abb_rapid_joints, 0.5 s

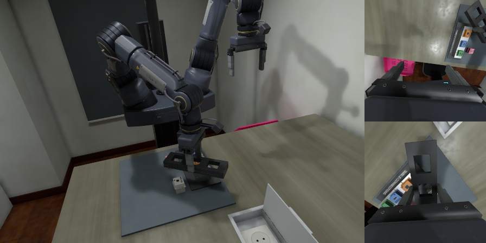R joints -12 61 9 70 -32 60 -13, 573 -40 117, 1 0 -100, 76 -65 1, 58. L joints -15 11 -8 97 -19 76 12, 420 237 340, 0 0 -100, 0 -100 0, 110. Torso joints 522. Base. Camera 1164 -209 586, -86 21 -46, 29 95 -11
T_ROB_R: MoveAbsJ [-12.3,61.3,8.9,69.5,-32.0,59.6,-13.4], vmax, fine, tool0;
T_ROB_R: g_MoveTo 58.1;
T_ROB_L: MoveAbsJ [-15.1,11.0,-8.4,96.6,-18.9,75.8,12.0], vmax, fine, tool0;
T_ROB_L: g_MoveTo 110.0;
Set_torso [522.0];
Set_base [0.0,0.0,0.0];

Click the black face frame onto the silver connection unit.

T_ROB_R: MoveAbsJ [-21.4,55.3,-0.1,83.8,-24.1,50.9,27.4], vmax, fine, tool0;
T_ROB_R: g_MoveTo 48.5;
T_ROB_L: MoveAbsJ [-15.1,11.0,-8.4,96.6,-18.9,75.7,12.0], vmax, fine, tool0;
Set_base [0.0,-0.1,0.0];
